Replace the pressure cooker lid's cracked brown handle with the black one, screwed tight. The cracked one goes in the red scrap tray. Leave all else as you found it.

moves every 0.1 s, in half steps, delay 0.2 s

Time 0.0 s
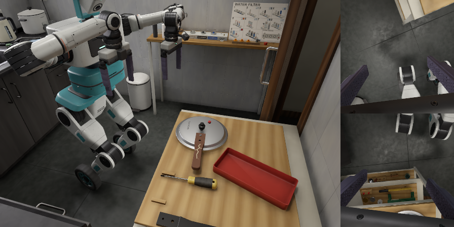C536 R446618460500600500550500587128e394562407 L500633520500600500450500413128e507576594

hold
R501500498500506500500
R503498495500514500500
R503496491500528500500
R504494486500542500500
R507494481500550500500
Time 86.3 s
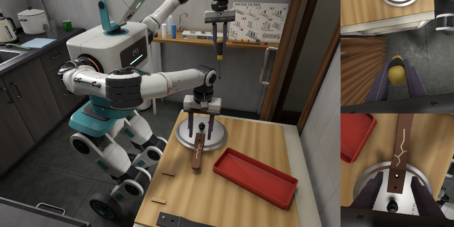C536 R527653419500600500402500521060e472569371 L557600511508599488404511526029e513549582

R499506498500500500496
R499516498499500498490
R500526500
R500532500500500500487
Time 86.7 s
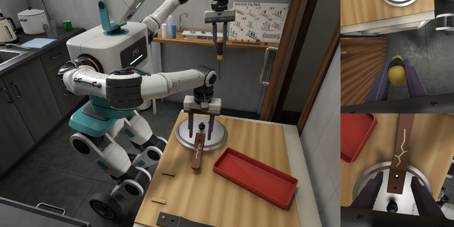C536 R527655419500600500402500520060e472570371 L557600511508599488404511526029e513549582

R500528500
R500518500
hold
R500502500
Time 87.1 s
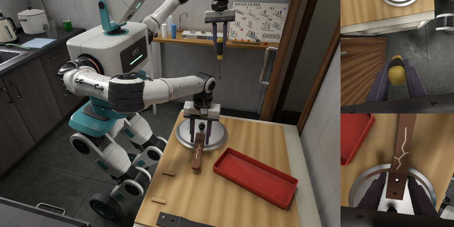C536 R527660419500600500402500520047e473573371 L557600511508599488404511526029e513549582

R500500500500500500460
R500500500500500500460
R500500500500500500490
R500500500500500500490
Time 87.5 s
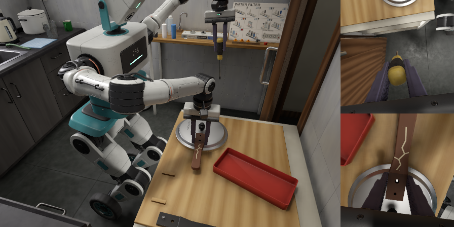C536 R527660419500600500402500520039e473573371 L557600511508599488404511526029e513549582

R500500500500500500490
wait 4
R500492500
R502484499
R507476494500494500500
R512472486500486500500
R527474473500472500500
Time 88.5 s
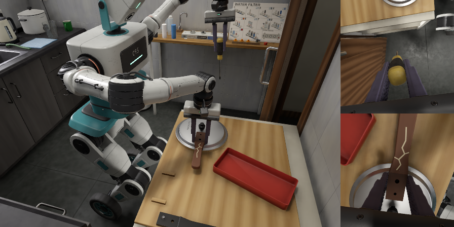C536 R527658419500600500402500519039e472572371 L557600511508599488404511526029e513549582

R540482461500460500500
R548492452500452500500
R552496449499448498500
R553498448498446499500
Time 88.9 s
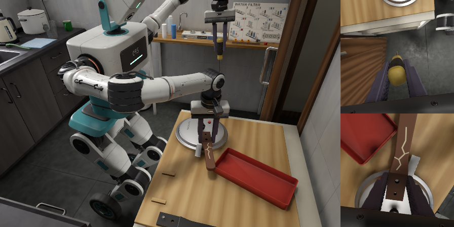C536 R535654411500600501400500491039e473573371 L557600511508599488404511526029e513549582

R553500448498444499500
R552502449499444498500
R550502452499446498500
R547502455499448498500
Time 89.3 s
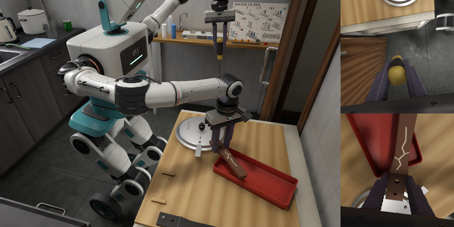C536 R547654400500600501412500452039e477577374 L557600511508599488404511526029e513549582

R542504460498450499500
R531504470498462499500
R520504482499476498500
R510500491499488498500
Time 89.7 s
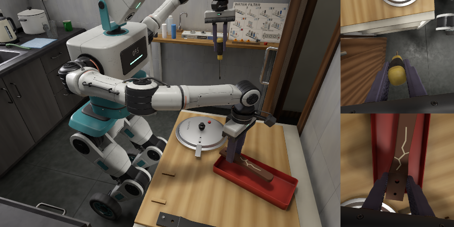C536 R556655391500600500434500425039e482580380 L557600511508599488404511526029e513549582

R503500497
hold
hold
R500508500
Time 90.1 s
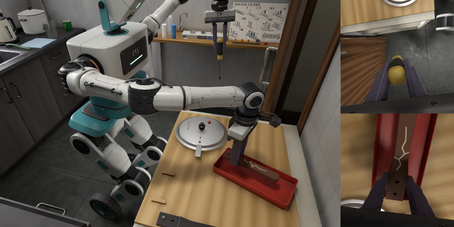C536 R557655390500600500438500421039e482581380 L557600511508599488404511526029e513549582

R500518500
R500532500
R500540500
R500538500500498500500
R500530500
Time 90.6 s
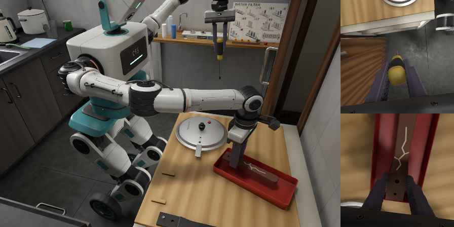C536 R557660390500600500438500421039e483584381 L557600511508599488404511526029e513549582

R502518499
R500510500
hold
hold
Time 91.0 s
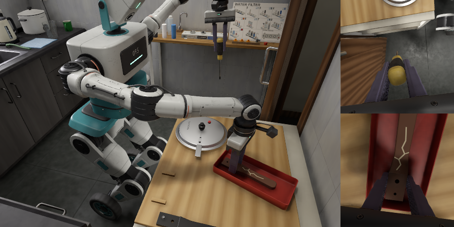C536 R557666390500600500439500421039e483587381 L557600511508599488404511526029e513549582

hold
R500500500500500500510
R500500500500500500509
hold
hold
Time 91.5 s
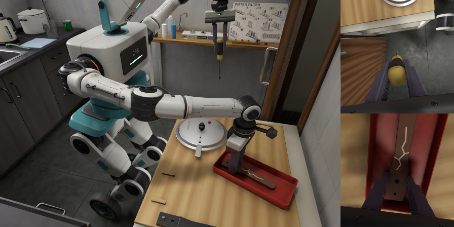C536 R557666390500600500439500421040e483587381 L557600511508599488404511526029e513549582

R500498500
R500488500
R499472498
R492456494
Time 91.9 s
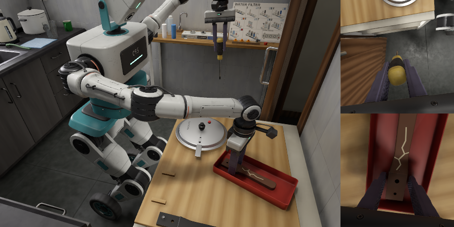C536 R557665390500600500439500421048e483586381 L557600511508599488404511526029e513549582

R483448484500498500500
R463456467500492500500
R443470450500488500500e449474440
R430484440501488502500e435476436
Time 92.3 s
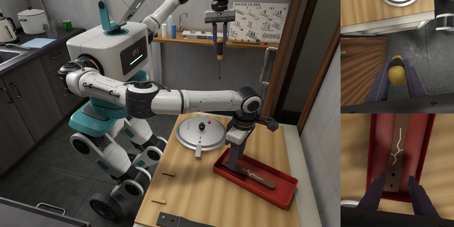C536 R553655386500600500441500419048e478581375 L557600511508599488404511526029e513549582

R427490436501488502504
R426496434501486502500
R424500433501486502508
R424500433501486502500
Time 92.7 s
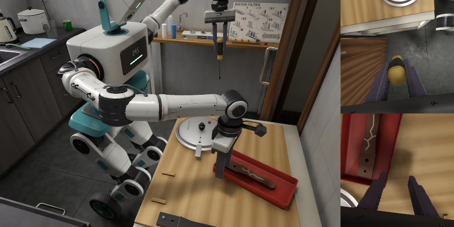C536 R537653372500600500449500414048e463577361 L557600511508599488404511526029e513549582

R424500435501486502511
R424500435501486502500
R426502434501486502500
R429504438500486500500
